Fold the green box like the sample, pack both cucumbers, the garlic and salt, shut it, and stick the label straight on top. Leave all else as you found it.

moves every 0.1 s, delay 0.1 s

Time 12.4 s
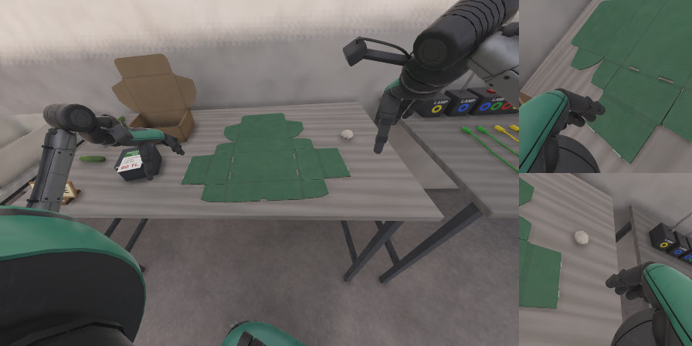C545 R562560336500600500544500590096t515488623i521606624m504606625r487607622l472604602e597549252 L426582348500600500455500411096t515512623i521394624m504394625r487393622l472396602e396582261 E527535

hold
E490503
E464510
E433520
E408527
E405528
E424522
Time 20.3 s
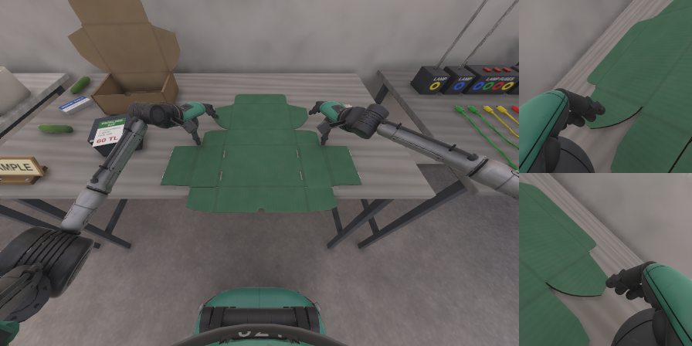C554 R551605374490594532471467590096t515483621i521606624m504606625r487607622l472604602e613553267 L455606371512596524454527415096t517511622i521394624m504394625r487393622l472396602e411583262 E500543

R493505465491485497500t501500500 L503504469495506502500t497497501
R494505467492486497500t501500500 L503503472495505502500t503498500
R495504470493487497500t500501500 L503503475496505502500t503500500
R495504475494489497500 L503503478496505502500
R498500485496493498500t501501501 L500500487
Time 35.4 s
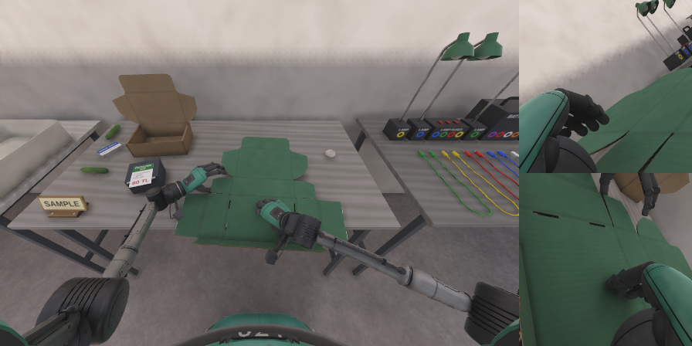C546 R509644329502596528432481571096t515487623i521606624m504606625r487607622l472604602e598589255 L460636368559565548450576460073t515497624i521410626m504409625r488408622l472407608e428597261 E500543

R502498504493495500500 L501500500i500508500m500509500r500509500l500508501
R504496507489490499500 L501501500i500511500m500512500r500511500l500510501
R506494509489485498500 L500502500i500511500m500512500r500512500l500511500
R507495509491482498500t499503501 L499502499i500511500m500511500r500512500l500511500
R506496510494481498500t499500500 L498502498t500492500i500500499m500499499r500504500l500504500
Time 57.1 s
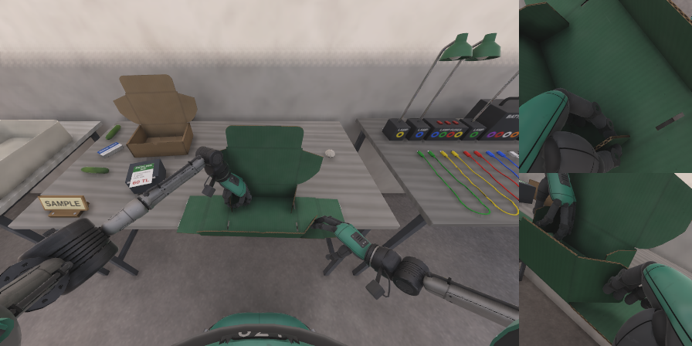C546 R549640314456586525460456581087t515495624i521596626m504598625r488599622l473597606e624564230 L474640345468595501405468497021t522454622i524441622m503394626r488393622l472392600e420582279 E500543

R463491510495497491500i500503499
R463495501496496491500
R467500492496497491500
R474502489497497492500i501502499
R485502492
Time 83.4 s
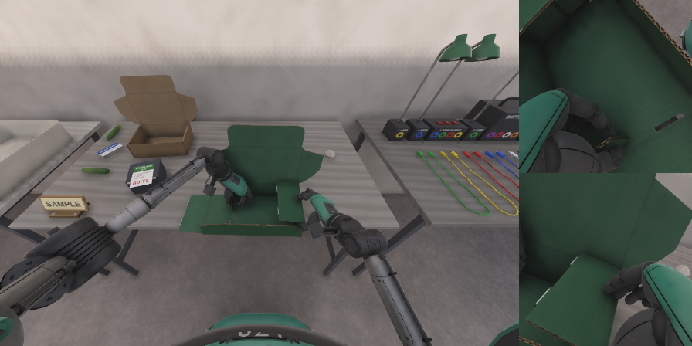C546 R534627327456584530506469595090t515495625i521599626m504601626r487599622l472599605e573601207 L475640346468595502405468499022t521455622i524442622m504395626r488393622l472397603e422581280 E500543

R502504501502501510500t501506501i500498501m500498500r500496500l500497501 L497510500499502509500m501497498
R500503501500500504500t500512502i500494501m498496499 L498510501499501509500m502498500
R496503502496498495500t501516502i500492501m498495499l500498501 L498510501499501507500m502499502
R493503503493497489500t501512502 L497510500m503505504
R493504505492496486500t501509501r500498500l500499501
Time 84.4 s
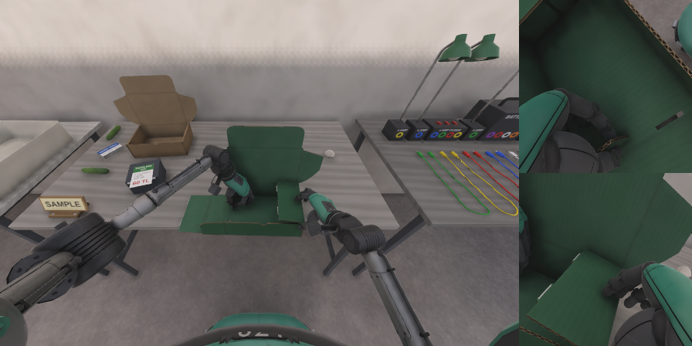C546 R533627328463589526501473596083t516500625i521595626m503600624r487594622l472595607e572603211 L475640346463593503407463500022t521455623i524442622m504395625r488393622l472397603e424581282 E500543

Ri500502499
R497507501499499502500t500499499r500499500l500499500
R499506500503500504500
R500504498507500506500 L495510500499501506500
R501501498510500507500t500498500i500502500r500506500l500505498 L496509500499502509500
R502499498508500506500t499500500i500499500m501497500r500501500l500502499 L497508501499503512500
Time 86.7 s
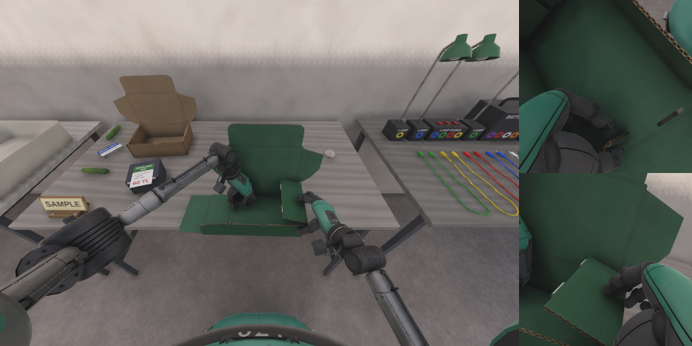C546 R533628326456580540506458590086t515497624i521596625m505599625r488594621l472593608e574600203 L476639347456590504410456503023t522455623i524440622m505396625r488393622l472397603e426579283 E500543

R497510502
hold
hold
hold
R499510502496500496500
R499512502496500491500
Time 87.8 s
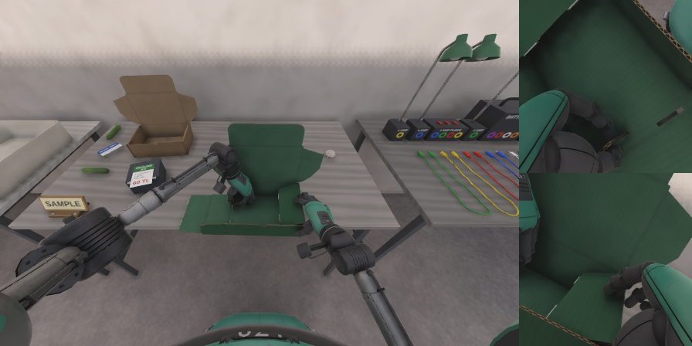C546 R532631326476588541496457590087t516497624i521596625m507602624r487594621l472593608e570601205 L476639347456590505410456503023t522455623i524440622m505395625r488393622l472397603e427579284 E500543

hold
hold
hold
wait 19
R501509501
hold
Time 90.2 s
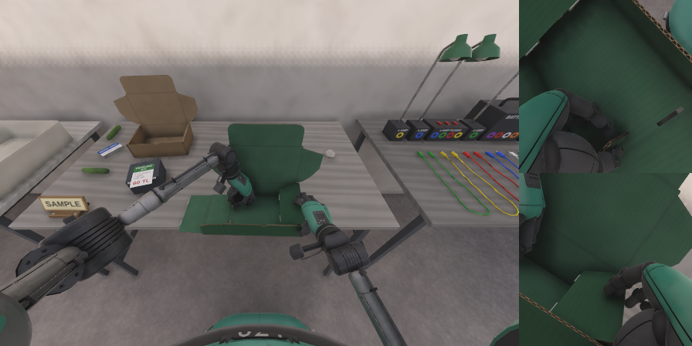C546 R532631326481589541494457590088t516497624i521596625m507603624r487594621l472593608e570601205 L476639347456590505410456503023t522455623i524440622m505395625r488393622l472397603e427579284 E500543

hold
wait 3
R500510502496500498500
R499512502496500497500e502502505
R499513502496500496500e504502506
R499514502496500495500e504502507
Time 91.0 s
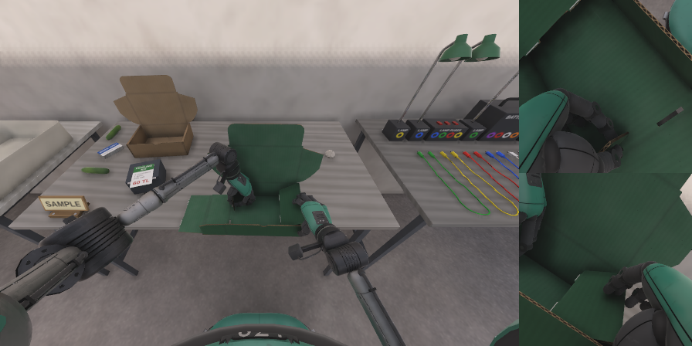C546 R532632326484590541492457590088t516497624i521596625m507603624r487595621l472593608e571601205 L476639347456590505410456503023t522455623i524440622m505395625r488393622l472397603e427579284 E500543

R499515502495500495500e500502506
R499515502495501496500e498502506
R499515502494500497500e499502506
R499515502494500499500e501502506
hold
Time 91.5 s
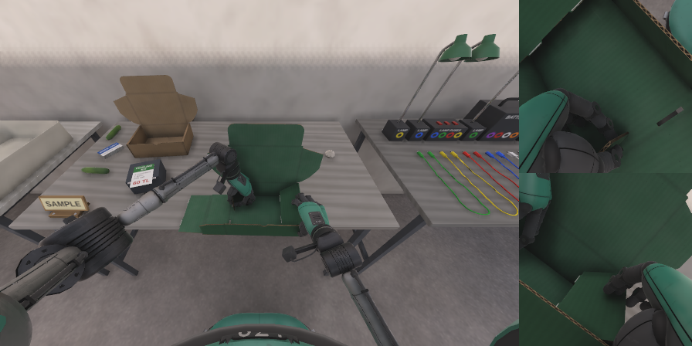C546 R532632327491590542490457590088t516497624i521596625m507604624r486595620l472593608e569602206 L476639347456590505410456503023t521455623i524440622m505395625r488393622l472397603e427579284 E500543

hold
R496510502493506496500e488504506
R492507503493512491500e476506509
R490503504492514489500e473508513
R490500504492512488500e481507518
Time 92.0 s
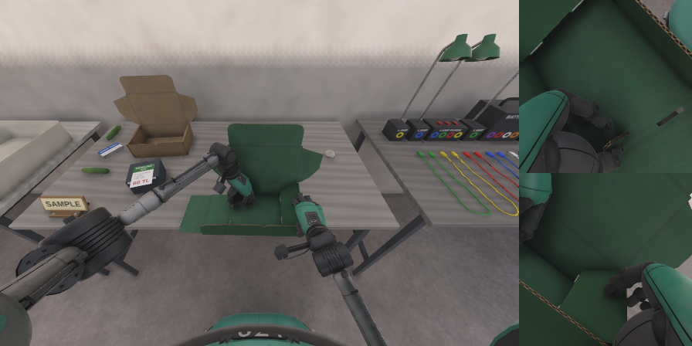C546 R530632326503591540496460591088t515496624i521596625m506604624r485596621l472593608e562603207 L476639347456590504410456503023t522455623i524440622m505396625r488393622l472397603e426579284 E500543

R491500503491506486500e496508527
R492500503490500484500e511507534
R493501504489497483500e518506540
R492502504489495483500e517504541
R493503503489491485500e515501532 Lm498495500
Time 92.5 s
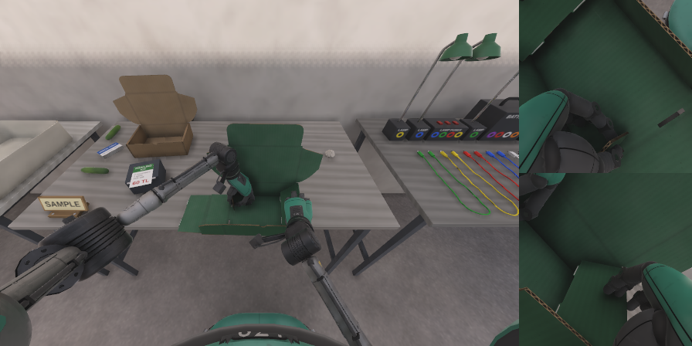C546 R528631327530591528493473596087t516496624i521596625m505601624r483592622l472593608e565606222 L476639347456590504410455503022t522456623i524440622m505397625r488393622l472397603e426579283 E500543

R495504501489486488500e514500521 Lm496491499
R496504500490483491500 Lm495489498
R496504499490481492500 Lm494488498
R497504498490479496500 Lm494488498
R498503497491478500500 Lm493488498
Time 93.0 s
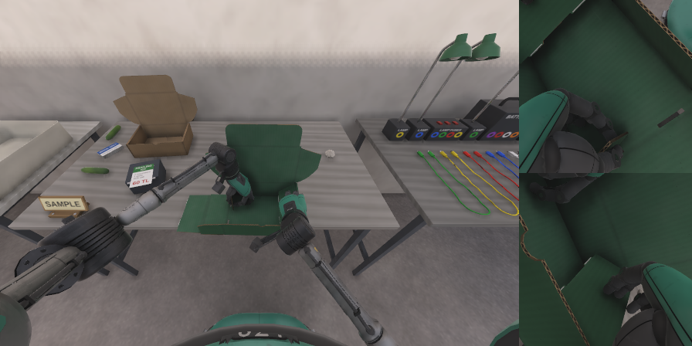C546 R529630327542588524469489594087t516497624i521596625m504600625r481588622l470591608e573605229 L475639347455589504411455504022t522456623i524440622m504397625r488393622l472397603e426579284 E500543

R499503496492477502500t499500500i500502500m500498500r507508500l502504498
R500504495491477502500t499498500r504510500l502507497
R506502498493478502500t500497500i500502500r503508500
R508500499494479503500l501504498
R508501499494480503500t500499500i501500500m500500501l501501500
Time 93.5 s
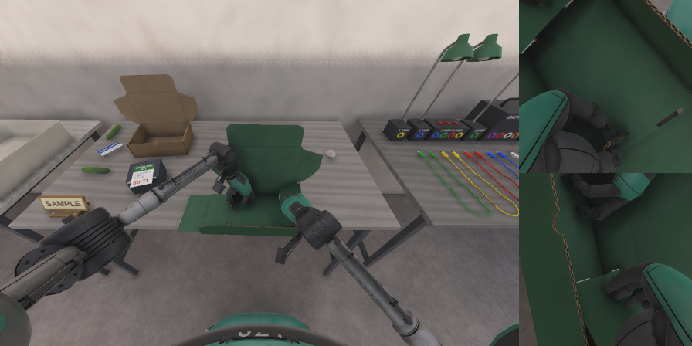C546 R531630325530591528437497578089t515495624i521599625m504599625r487598622l472598606e589600231 L476639347456590505411456504023t522455623i524440622m501395623r487393622l472397603e427579283 E500543

R508501500495480503500
R506501501495480504500l500501500
R506501502495481504500
R506501503495481503500
R505501504495481502500i500499501m501499500
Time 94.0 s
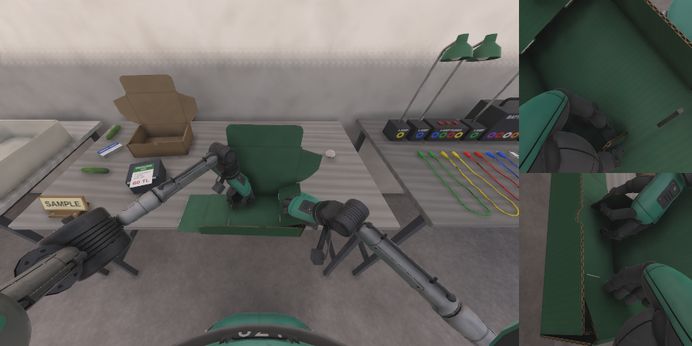C546 R533630325515595528415498553090t515495624i521599625m504599626r488599622l472599605e603591237 L476639347456589505411455504023t522455623i524440622m501395623r488393622l472397603e426579283 E500543

R504502505496480502500
R503502507497480502500i500498501
R503502508497480502500
R502501508498480501500i500497500
R502501508499480501500m499500500
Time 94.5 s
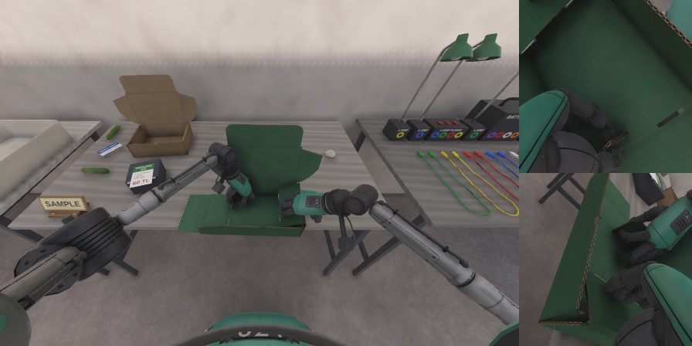C546 R534631327503596527402497520089t515495624i521599626m505598626r488599622l472599605e607585246 L476639347456589505411455504023t522456623i524440622m501395624r488393622l472397603e426579283 E500543

R501502508499482501500
R501501506499488501500
hold
Ri501498501
hold
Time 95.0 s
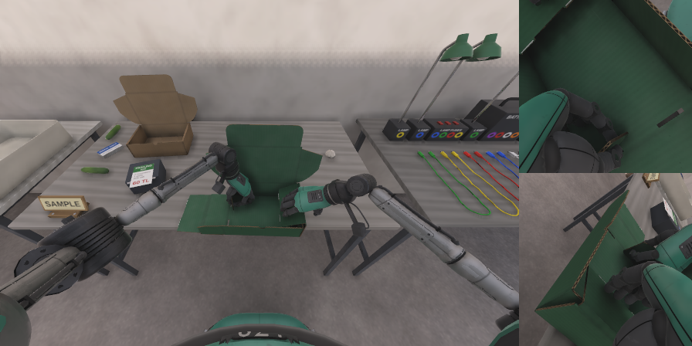C546 R534631329496596526400496499089t515495624i521598625m504598626r488599622l472599605e606584250 L476639347456589505411455504023t522455623i524440622m501395624r488393622l472397603e426579283 E500543

hold
hold
R493501498502499498500t500504501i501498500m500498500r500498500l500498501 L500510498m505499502
R486501495503499496500t500510501i500493500m500492500r500492500l500493503 L500512498m507501503
R486503496502499496500t500513500i500490500m500489500r500488500l500490504 L499513498m508502503
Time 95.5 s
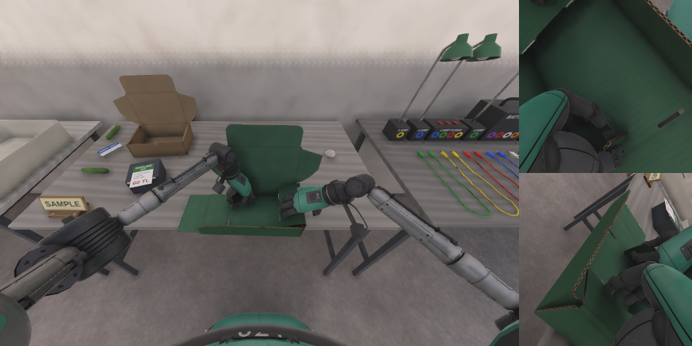C546 R532631328498596528400499499082t515499625i521595626m504596626r488596622l472597606e605585250 L476639347456590505410456503022t522456623i524440622m502398625r488393622l472397603e426579283 E500543

R492505499501499497500i500490500m500488500r500488500l500490503 L497514498m508501502
R496508501t500509500i500490500m500489500r500489500l500492501 Lm508497501
R497508502500500499500t500503500i500491500m500495500r500495500l500494500 L495514497m506492500
R497509502500500499500t500503500i500502500m500496500r500497500
R497508503500500498500t500503500
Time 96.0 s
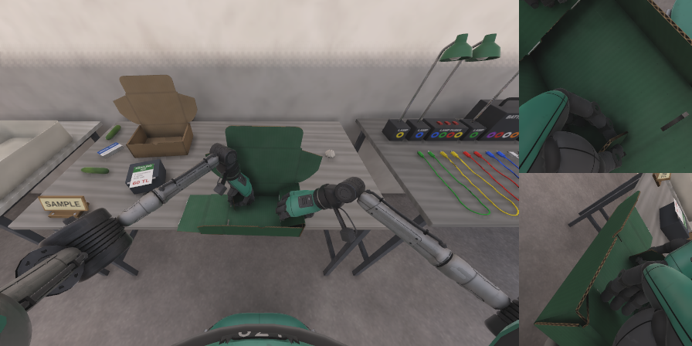C546 R529634328501596529400502498057t515511625i520584626m504582626r488582622l472583609e603586251 L476639347456590506410456502020t523456623i524440623m508402625r488393622l472397603e426580283 E500543

R498508503t500505500i500498500r500496500l500496500
R500507503
R501506503500500499500t500505499i500494499m500498499r500496500
Rt501507499i500494499m500497499r500497500l500498500 Lm491487498r500500499
Rt501509499i500493499m500496499r500497500l500497500 Lm491484497
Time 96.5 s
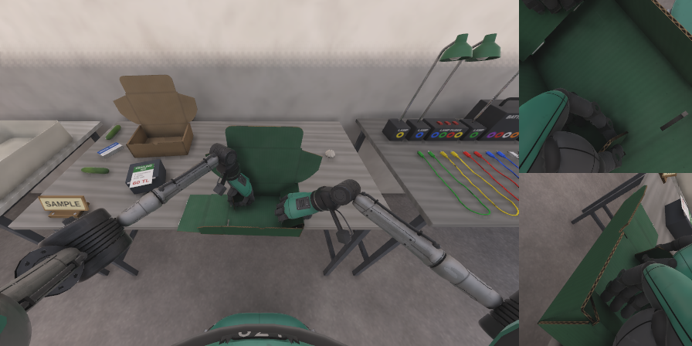C546 R529636329503595530400504498052t515514624i521583625m504579625r488577622l472579609e602587252 L476640347456590506410456502020t523456623i524440623m508402625r487393622l472397603e426580283 E500543

Rt500510499i500493500m500496500r499497500l500497500 Lm491484497
Rt500511499i500493500m500496500r499497500l500497500 Lm491484497
Rt500513499i500493500m500496500r500497500l500497500 Lm490486497r502502501
Rt500510499i500495500r500497500l500497500 Lm491487498r503502502
Rt500509499i500497500
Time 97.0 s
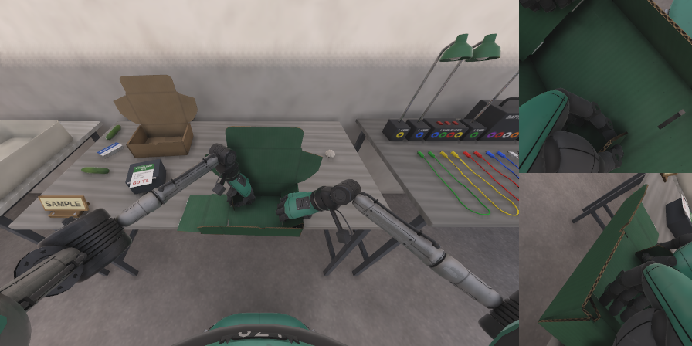C546 R529636329503595530400504498044t515517624i520577625m504574625r487573622l472574609e602587252 L476640347456590506410456503022t522455622i523440623m500398622r487393621l472397603e426580283 E500543

R500503502t501517497i500494499m500497499 Lm506500503r501501501
R501506502t501518497i500493499 Lm508503503
R502508503499500499500t501520496i500491499m500495499r500498500l500498500 Lm508505504
R503510503t501520496i500490499m500494499 Lm508504503r500498499
R503511503499498499500t502520496i500489499m500493499r500497500l500498500 Lm507499502r499497498
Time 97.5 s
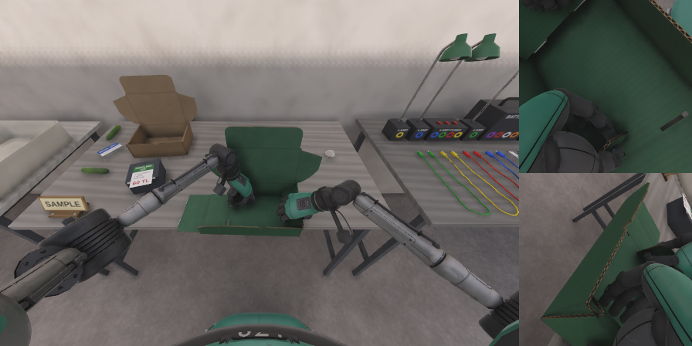C546 R530637329504595530400505498038t515521624i521575625m504573624r487570622l472572609e602587252 L476640347456590506410456502019t523456623i524440623m506404626r488394622l472397603e426580283 E500543

R504512503500497499500 Lm504493500r499496498
R505513504499496499500t502521495i500489498m501493499r500499500
R506514504499496499500t502522495i500488498 Lm491483497r500500501
R506515505499495499500 Lr500501502
R507516504499496498500t501523494i500486497 Lm491484497r501504503
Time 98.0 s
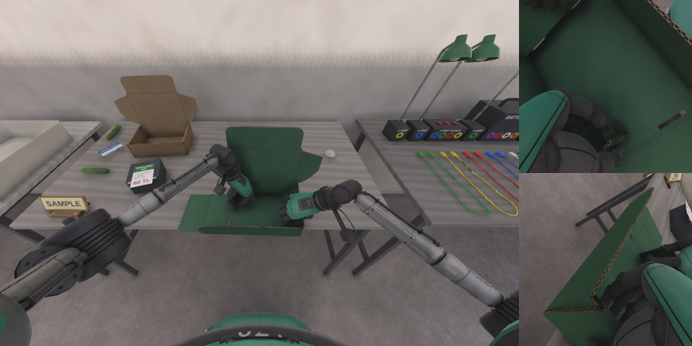C546 R531638330501595531400504491036t517523623i521575625m504572624r487568622l472571609e603587253 L476640348456589506410456502020t522455622i523440623m504401625r487391621l472397603e426580284 E500543

R507515504498497498500 Lm490484496r501506503
R506515504t501524493i500485497m500493499 Lm493484496r502508503
Rt501525493i500484497m501492499 Lm498486497r502509502
hold
Rt501526492i500482497m501491499
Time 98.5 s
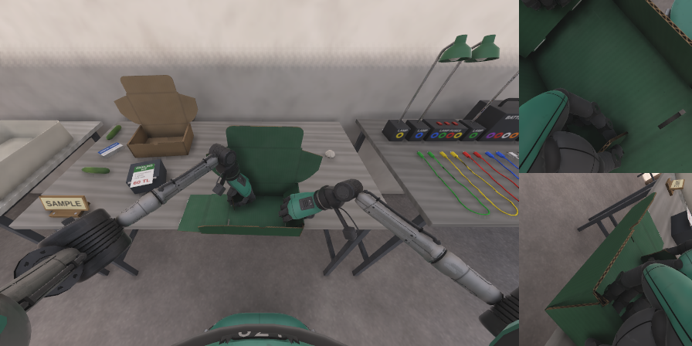C546 R531638330500595531401503489035t517524623i520576625m504573624r487568622l472571609e603586254 L476640348456590506410456502023t522455622i523440623m499396622r488399624l472397603e426580284 E500543

Rt501527491i500482496 Lm508504504r500495498
Rt500521494i500486498m500493499 Lm508506504
R502511503499502498500t500507499i500495500m500497500 Lm508507504
R499507502499504498500t500499500i500501500m500501500l500501500 Lm508507504
R497503501499505499500t500498500i500501500r500502500l500502500 L497512499497501508500m506502503r500495499
